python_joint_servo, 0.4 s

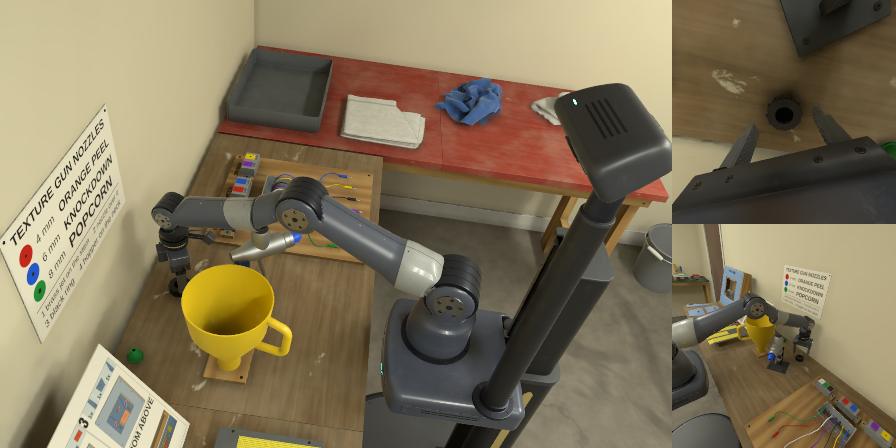R joints 10 76 30 1 73 -39, 711 -115 53, 0 1 -100, -48 88 1, 78. Torso joints 592. Base. Camera 318 822 1186, 1 -73 -68, -99 -11 10
arm.servo_j([0.179, 1.332, 0.530, 0.010, 1.278, -0.680])
arm.gripper.move(0.078)
torso.move(0.592)
base.move(0.000, 0.000, 0.000)

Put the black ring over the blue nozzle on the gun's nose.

arm.servo_j([0.175, 1.389, 0.516, 0.001, 1.234, -0.674])
arm.gripper.move(0.073)
